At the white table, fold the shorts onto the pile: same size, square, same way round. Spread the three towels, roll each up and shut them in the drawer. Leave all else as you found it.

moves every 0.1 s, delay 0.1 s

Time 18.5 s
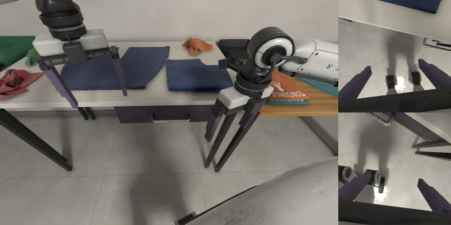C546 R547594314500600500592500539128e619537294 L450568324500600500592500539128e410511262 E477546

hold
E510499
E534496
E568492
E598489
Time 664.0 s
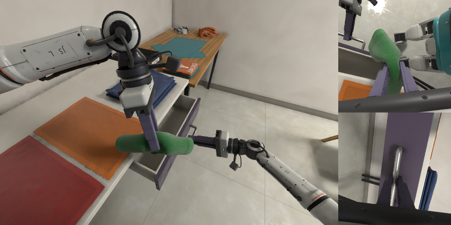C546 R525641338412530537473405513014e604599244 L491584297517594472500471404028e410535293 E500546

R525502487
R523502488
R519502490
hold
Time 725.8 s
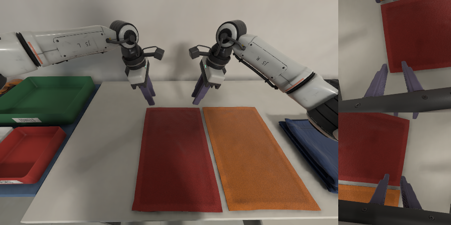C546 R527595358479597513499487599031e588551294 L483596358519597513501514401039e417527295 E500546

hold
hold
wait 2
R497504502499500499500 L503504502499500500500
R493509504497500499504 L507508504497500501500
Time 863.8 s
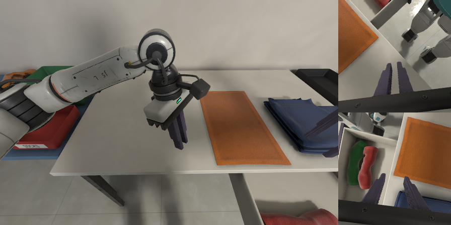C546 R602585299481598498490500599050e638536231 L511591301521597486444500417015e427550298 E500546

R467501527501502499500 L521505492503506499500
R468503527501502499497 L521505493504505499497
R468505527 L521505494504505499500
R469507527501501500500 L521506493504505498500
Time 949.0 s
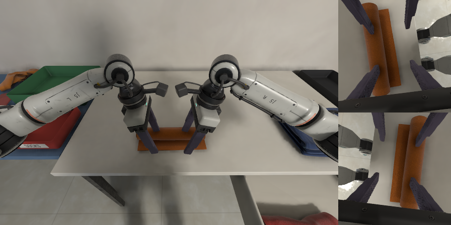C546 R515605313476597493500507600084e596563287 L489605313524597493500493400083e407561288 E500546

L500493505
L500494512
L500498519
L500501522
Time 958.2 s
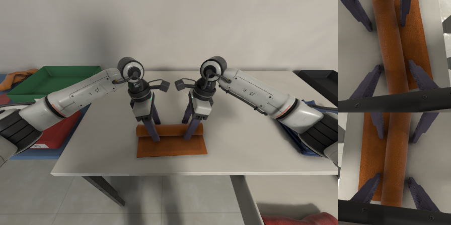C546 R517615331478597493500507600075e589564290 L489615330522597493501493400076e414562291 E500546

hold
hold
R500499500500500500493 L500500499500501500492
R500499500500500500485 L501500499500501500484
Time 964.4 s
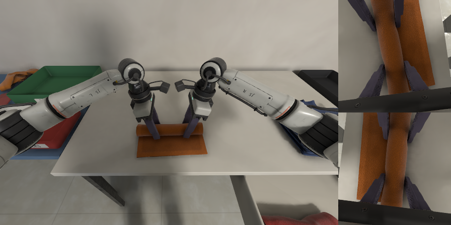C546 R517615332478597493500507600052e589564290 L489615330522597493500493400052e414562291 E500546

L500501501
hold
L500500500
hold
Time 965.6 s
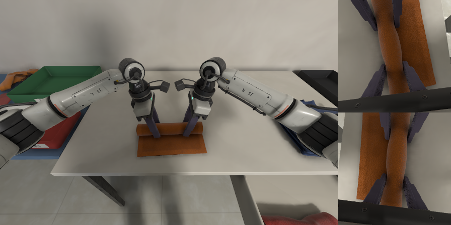C546 R517615333478597493500507600045e588563291 L489615332522597493500493400046e415562291 E500546

R500500512 L500500513
R500500512 L500500513
R500500512 L500500513
R500500512 L500500513
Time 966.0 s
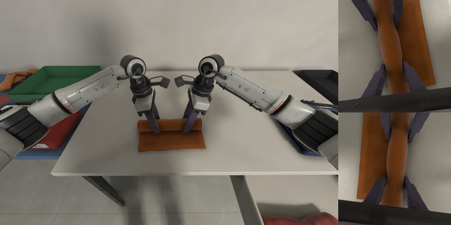C546 R517615338478597493500508600045e585562292 L489615337522597493500493400046e418561293 E500546

R500500512 L500500513
R500500512 L500500513
R500500512 L500500513
R500500512 L500500513
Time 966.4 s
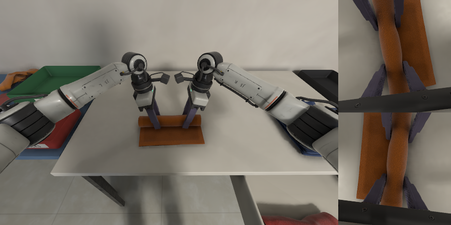C546 R517615343478597493500508600045e582561294 L489615343522597493500493400046e421559294 E500546

R500500512 L500501514
R500500512 L500500513
R500500510 L500500511
R500500507 L500500508
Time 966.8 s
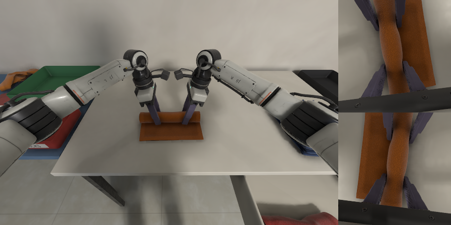C546 R517615349478597493500508600045e578559295 L489615348522597493500493400046e426557296 E500546

hold
hold
hold
hold
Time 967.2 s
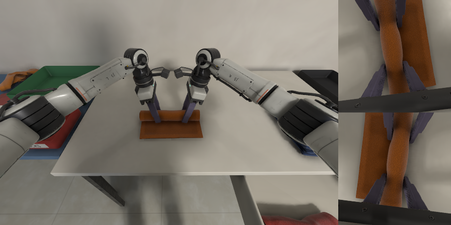C546 R517615350478597493500507600045e577558296 L489615350522597493500493400046e427557296 E500546

R500501501501500500512 L500501501500499499512
R500501501501500501525 L500500501500499499524
R500500498 L500500498
R500500495500500500534 L500500495500500500533
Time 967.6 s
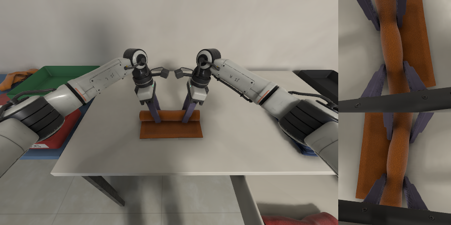C546 R517615350477597494500506600045e577558295 L489615350523597493501493400058e427557296 E500546

R500500493 L500500493
R500500493 L500499493
R500499494 L500498494
R500497494 L500497495
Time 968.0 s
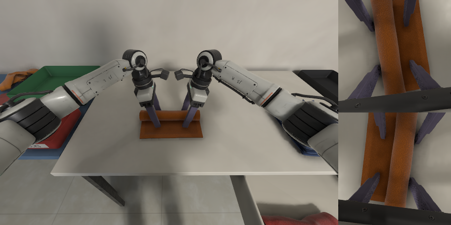C546 R517615348477597494500506600079e580559295 L489615347523597493501493400080e425558295 E500546

R500496494 L500496494
R500495493 L500495492
R500494492 L500494492
R500493492 L500493493
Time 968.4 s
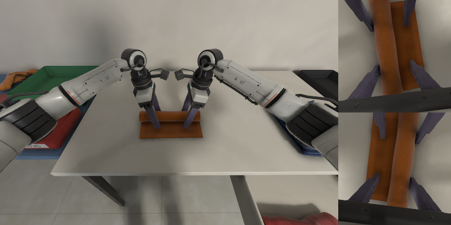C546 R517613345477597494500506600079e582559294 L489613345523597493501493400080e422558295 E500546

R500493493 L500493494
R500493494 L500493494
R500493494 L500493493
R500494493 L500493492
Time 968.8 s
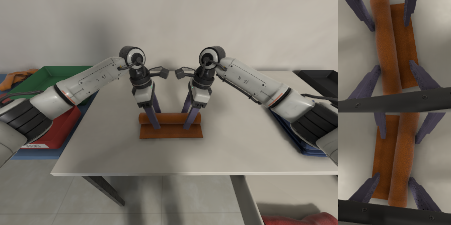C546 R517610342477597494500506600079e584559294 L489610342523597494501493400080e420557294 E500546

R500494492 L500494492
R500495492 L500495492
R500496492 L500495492
R500496491 L500496492
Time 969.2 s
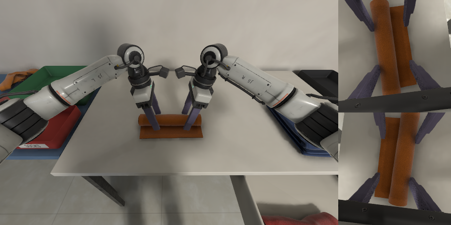C546 R517608339477597494500506600079e586559293 L489608338523597494501493400080e418557294 E500546

R500496491 L500497491
R500497491e503505497 L500498491
R499498490 L500498491
R500498490 L500498490
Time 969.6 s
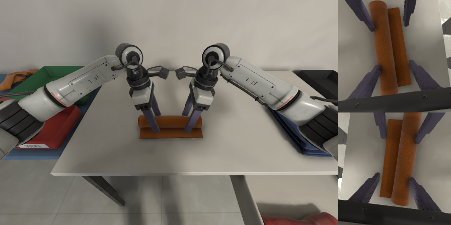C546 R517606335477597494500506600079e588560292 L489606335523597494501493400080e416557293 E500546

R500499491 L500498490
R500499491 L500499491
R500500493 L500500493
R500500495 L500500494
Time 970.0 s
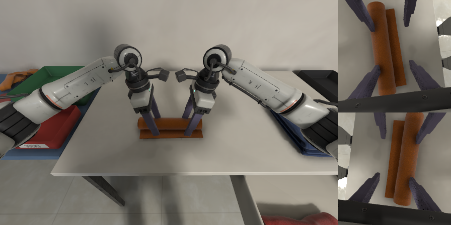C546 R517606331477597494500506600079e589561291 L489606331523597494501493400080e414558292 E500546

hold
hold
hold
R500500500500500500503 L500496501500500500503
L501493504
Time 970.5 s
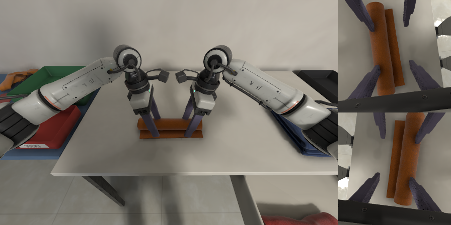C546 R517606330477597494500507600079e590561291 L489606329523597493501493400080e414558292 E500546

L503494511
R500500500 L504497517500500499500
L503502519
L502506516
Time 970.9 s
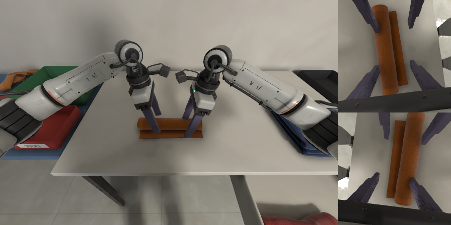C546 R517606330477597494500506600082e590561291 L490604335524597493501493400083e417556294 E500546

L501512510500500500500
L500517505
L500520501
L500519500
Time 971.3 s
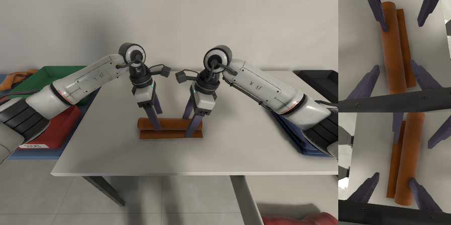C546 R517606330477597494500506600082e590561291 L490609339524597493500492400083e419558294 E500546

L499516499
L499512498
L500506496
R500499500 L500501494
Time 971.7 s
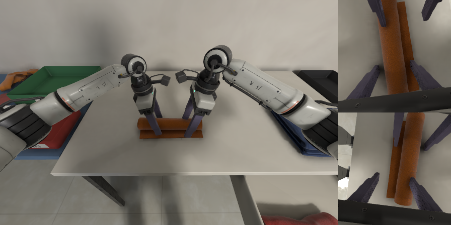C546 R517606330477597494500506600082e590561291 L490615338524597493500493400083e419561293 E500546

R500496501 L500499494
R499492504 L500499495
R496493511500500501500 L500500497
R494497517
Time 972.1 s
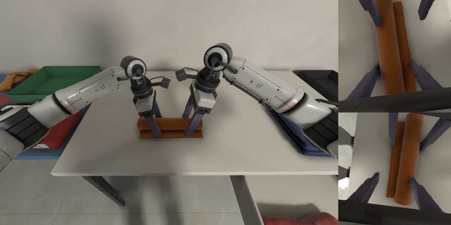C546 R517604330477597494500506600082e589560291 L490615336524597493500493400083e417561292 E500546

R494501519500500501500
R496504517
R498511512
R499518506500500500500
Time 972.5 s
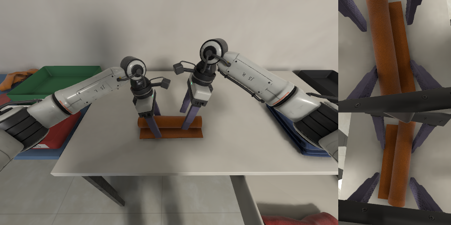C546 R514605338476597493500507600082e584559294 L490616335524597493500493400083e417561292 E500546

R500521502
R500520500
R500516499
R501512499
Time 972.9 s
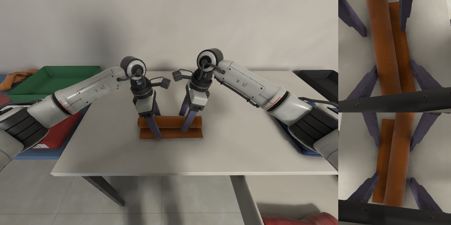C546 R514613339476597493500507600082e583562293 L490615335524597493500493400083e417561292 E500546

R501506499
hold
R500500500
hold
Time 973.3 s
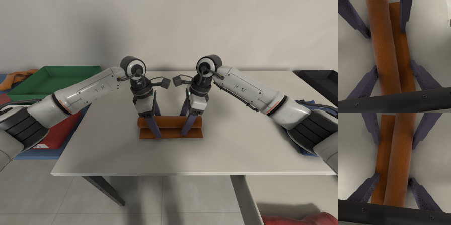C546 R514615339476597493500507600082e584563292 L490615335524597493500493400083e417561292 E500546

hold
R500500498
R500500495
R500499493 L500498498
R500497492 L500496497
R500495493 L500494496
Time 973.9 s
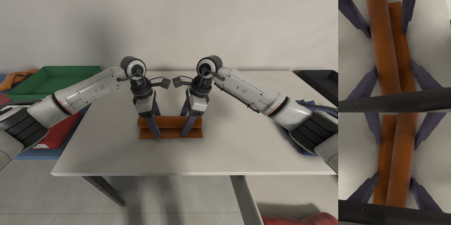C546 R514615337476597493500507600082e585564291 L490615335524597493500493400083e417561292 E500546

R500493494 L500493495
R500492494 L500493494
R500492494 L500493493
R500493493 L500493493
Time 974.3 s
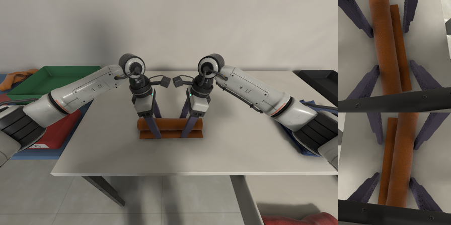C546 R514613334476597493500507600082e587563291 L490612333524597493501493400083e416561292 E500546

R500493493 L500493494e497502498
R500494493 L500493494
R500494493 L500494493
R500494493 L500494492
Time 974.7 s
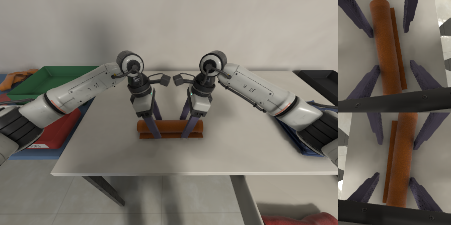C546 R514609331476597493500507600082e588562291 L490609330524597493500493400083e414560292 E500546

R500495493 L500495492
R500496492 L500496492
R500496492 L500496492
R500497493 L500497493
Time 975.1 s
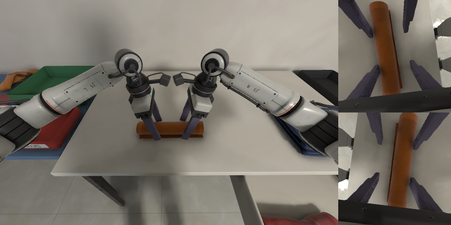C546 R514607328476597494500507600082e590562290 L490607326524597493501493400083e413560291 E500546

R500498495 L500498495
R500499497
hold
hold
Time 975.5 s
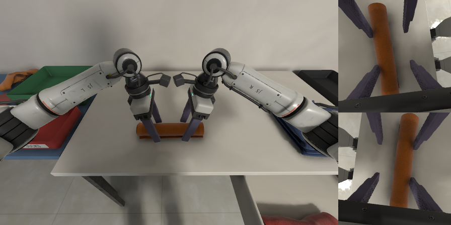C546 R514606326476597493500507600082e590562290 L490606325524597493500493400083e412560291 E500546

hold
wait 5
R497499504500500501500
R495498507500500502500
R492499508500500502500
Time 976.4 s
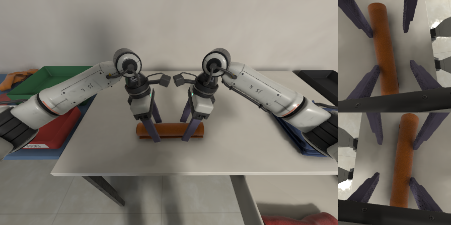C546 R514606327475597493500507600082e589562291 L490606325524597493500493400083e412560291 E500546

R488501508500500502500
R486504507500501502500
R485507505500501502500
R488509502500500502500
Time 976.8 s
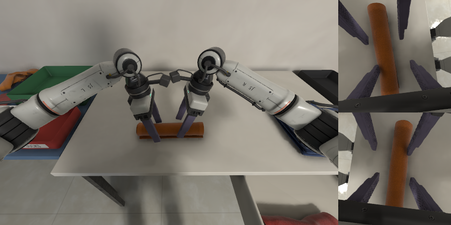C546 R509607330472596493500507600082e586562292 L490606325524597493500493400083e412560291 E500546

R491510501
R493512500
R495514499
R497513499
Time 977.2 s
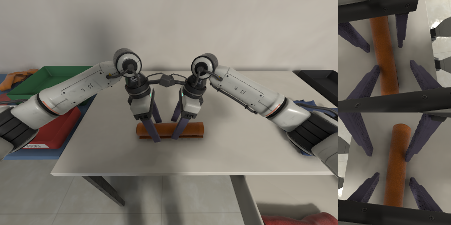C546 R505611330471595493500507600082e583564292 L490606325524597493500493400083e412560291 E500546

R498510499
R499506496
R500502494
R501499494
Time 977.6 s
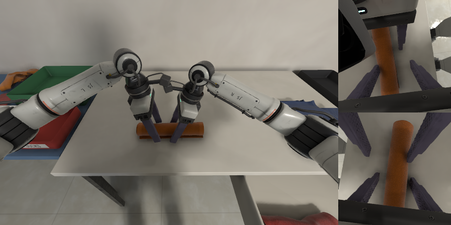C546 R504616329471595493500507600082e584567291 L490606325524597493500493400083e412560291 E500546

R500499495
R500499497 L498499504
L496499507501500499500
L493500509
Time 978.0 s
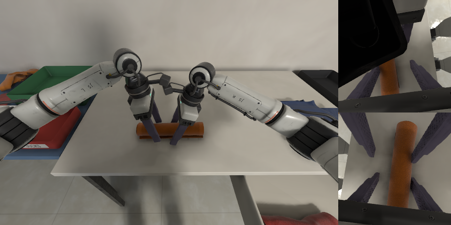C546 R504615327471595493500507600082e584567291 L490606325524597493500493400083e412560291 E500546

L490502509
R500500500 L488504509
L487506507
L489509504
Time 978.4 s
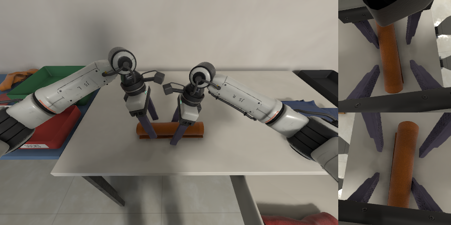C546 R504615327471595493500507600082e584567291 L486607329525597494500494400083e410560290 E500546

L491511501
L494513500
L496514500
L497513500
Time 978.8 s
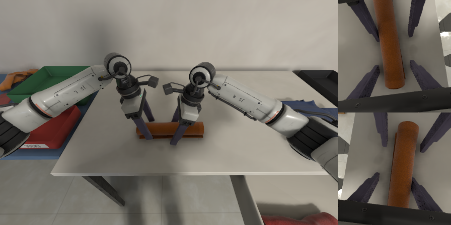C546 R504615327471595493500507600082e584567291 L482611330525597494500494400083e408562288 E500546

L498510500
L500505499
hold
L500500500
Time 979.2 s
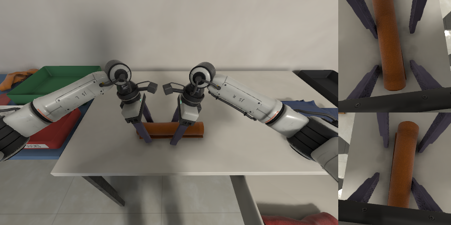C546 R504615327471595493500507600082e584567291 L481616330525597494500494400083e407564287 E500546

hold
L500500500
L500500498
R500500499 L500499495500501501500
R500498498 L500498493
R501497497 L500497492499500500500
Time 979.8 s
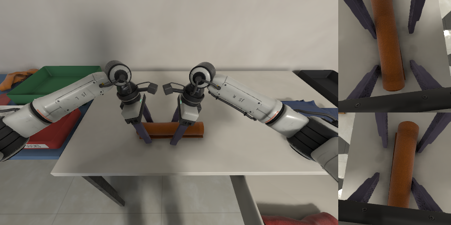C546 R504615327471595493500507600082e584567291 L481616329524597494500494400083e407564287 E500546

R501495496 L500495493
R500493495 L500493494
R500493494 L500492494
R500493494 L500493494
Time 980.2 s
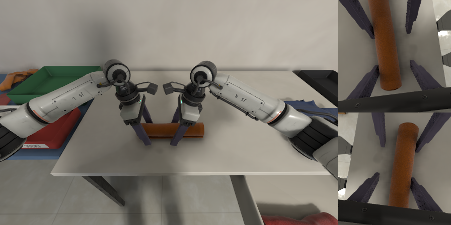C546 R504613325471595493500507600082e585567290 L481613326524597493500493400083e406563287 E500546

R500493494 L500493494
R500493494 L500493494
R500494493 L500493493
R500494493 L500494493
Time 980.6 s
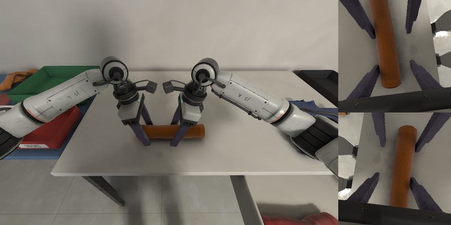C546 R504610322471595493500507600082e586566290 L481610323524597493500493400083e404562286 E500546

R500494493 L500494493
R500495493 L500495492
R500495492 L500495492
R500496492 L500496492
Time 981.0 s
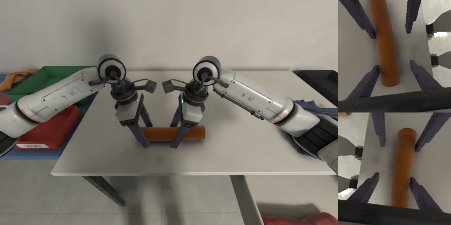C546 R504608320471595493500507600082e587565290 L481608320524597493500493400083e403562286 E500546

R500496492 L500496492
R500497491500500500500 L500497492
R500498493 L500498493
R500499495 L500498495
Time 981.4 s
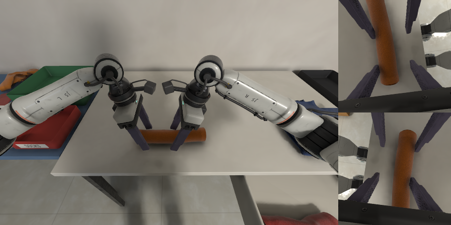C546 R504606316471595493500507600082e588565290 L481606317524597493500493400083e402561285 E500546

L500499497
hold
R500500500
hold
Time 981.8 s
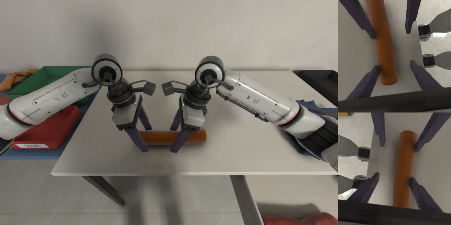C546 R504606315471595493500507600082e589565290 L481606315524597493500493400083e401561285 E500546

hold
R500499504497500499500
R499498508494500498496
R498499510491499497500
R498501511488499496493
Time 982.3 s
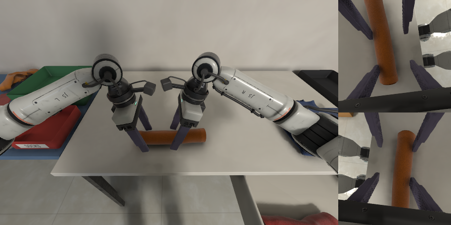C546 R504605317473595487500513599082e586564291 L481606315524597493500493400083e402561285 E500546

R497504510488499496500
R497508508488499496496e475491509
R497510505488499496500e476488509
R497511502489499495500e476487508
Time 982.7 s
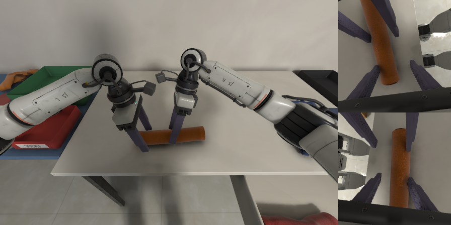C546 R503608321479593468499532595071e576561295 L481606315524597493500493400083e402561285 E500546

R498510500491499496500e481490505
R499507500494499497500e485493503
R500504500497499499500
hold
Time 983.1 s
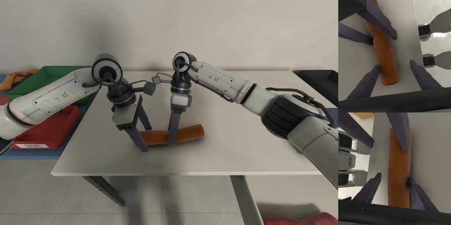C546 R502611321484589457499544590071e566556298 L481606315524597493500493400083e402561285 E500546

hold
R500501500
hold
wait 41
R500501500500501499490
